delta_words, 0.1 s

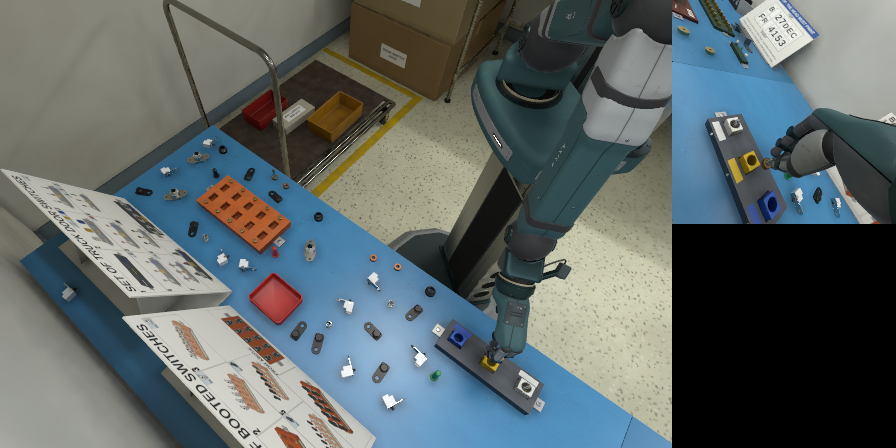R 325 763 203, -2 100 -6, -21 -7 -97, 0, tips 15 40 125, 24 53 125, 6 54 126. Base. Camera 870, 2 85 53, 100 -2 0

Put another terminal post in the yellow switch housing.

R right 16 down 13 near 12 ccw 2t500501500i499499500m500499500 B500500500
